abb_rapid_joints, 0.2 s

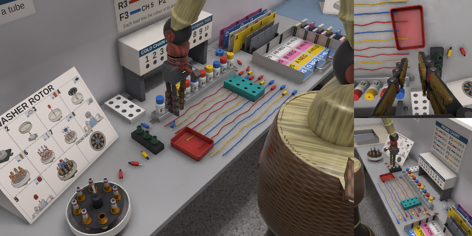R joints 11 17 39 99 2 24 8, 512 -92 158, 0 1 -100, 36 93 1, 24. Torso joints 411. Base. Camera 175 729 871, 29 -70 -65, -93 -38 0
MoveAbsJ [11.3,17.2,39.0,99.2,1.5,24.3,8.1], vmax, fine, tool0;
g_MoveTo 23.7;
Set_torso [411.3];
Set_base [0.0,0.0,0.0];

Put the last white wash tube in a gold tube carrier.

MoveAbsJ [18.8,17.7,39.0,98.8,-0.1,24.3,2.2], vmax, fine, tool0;
g_MoveTo 24.3;
Set_base [0.1,-0.3,0.0];
